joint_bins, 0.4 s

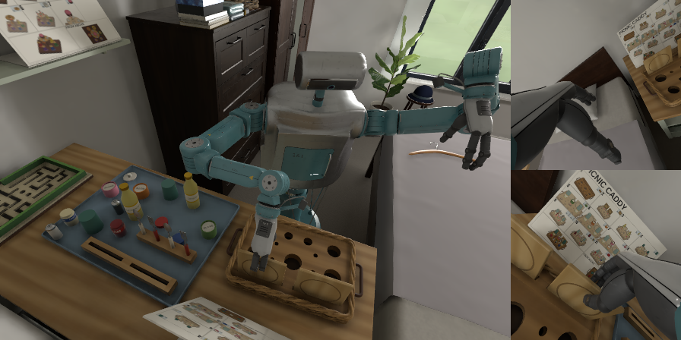R joints 105 37 -82 100 53 -90 78, 631 -184 137, 4 0 -100, 95 -30 4, 22, tips 15 28 124, 21 65 125, 4 65 125. L joints 145 65 -71 109 98 -110 46, 431 320 394, 0 0 -100, -100 0 0, 96, tips 15 12 123, 21 -106 124, 4 -106 125. Torso joints 170. Base. Camera 986 -222 778, -75 1 -66, -3 100 4

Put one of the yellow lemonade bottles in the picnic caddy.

144 137 144 135 148 114 109 111 128 119 128 128 138 128 128 138 128 128 128 128 128 128 128 128 255 128 128 128 128 128 128 128 128 128 128 128 128 128
